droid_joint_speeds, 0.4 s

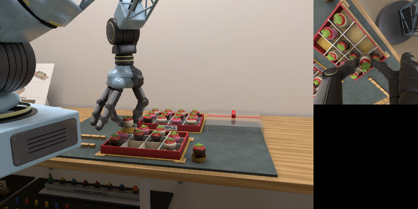R joints 64 50 81 139 -67 55 -90, 476 6 120, 2 0 -100, -90 43 -1, 31, tips 0 -29 176, 30 108 170, 0 25 178, -30 103 172. Torso joints 548. Camera -206 -567 353, 81 54 -21, 55 -83 -2

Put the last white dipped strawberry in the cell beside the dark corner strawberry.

[0.07, 0.03, -0.14, 0.08, -0.17, -0.10, 0.00, 0.89, 0.000, 0.000, 0.000, 0.000, 0.000, 0.000, 0.000, 0.000, 0.000, 0.000, 0.000, 0.000, 0.000]
